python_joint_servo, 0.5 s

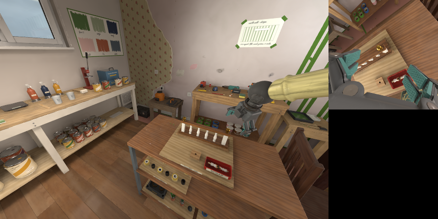R joints 154 31 29 116 -67 -44 116, 727 -189 1059, 42 3 -91, -77 -51 -38, 112. Torso joints 531. Camera 137 29 1407, 83 28 -47, 32 -95 0
arm.servo_j([2.695, 0.539, 0.506, 2.029, -1.176, -0.762, 2.027])
arm.gripper.move(0.112)
torso.move(0.531)

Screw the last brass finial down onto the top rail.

finish()
